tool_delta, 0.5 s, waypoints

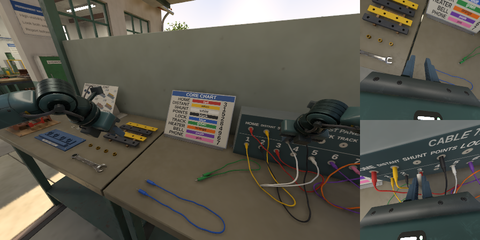R 433 290 423, 26 78 58, 92 -1 -39, 11. L -225 238 387, 18 79 58, 95 0 -30, 26. Base. Camera 463, 0 43 90, 100 0 0

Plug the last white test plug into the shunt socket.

R516501513500500500490 L500500500 B500500500
